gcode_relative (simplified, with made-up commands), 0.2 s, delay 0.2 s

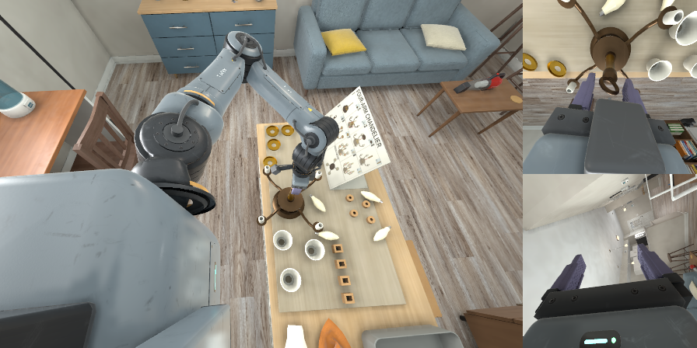R 579 -395 1482, 98 -5 18, 18 24 -95, 94. L 322 345 1042, 0 0 -100, -22 -98 0, 52. Base. Head 85 63. Camera 165 62 1723, 4 44 -89, 100 -9 0

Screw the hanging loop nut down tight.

T2 G91 G1 X0.4 Y0.2 Z-0.1 A0.1 B0.0 C8.8 S51.8
